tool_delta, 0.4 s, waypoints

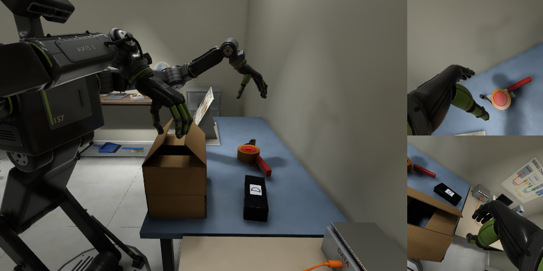R -83 189 515, 0 100 0, 99 0 -16, 40, tips 15 19 124, 21 74 125, 4 75 125, -13 75 122, -28 77 109. L 210 183 934, 0 100 0, -99 0 -15, 96, tips 15 12 123, 21 -106 124, 4 -107 125, -12 -107 122, -28 -102 103. Base. Camera 498, 0 37 93, 100 0 0

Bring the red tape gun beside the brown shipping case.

R498505502501500500501t500500500i500500500m500500500r500500500l500500500 L504496502500500500500t500500500i500500500m500500500l500500500
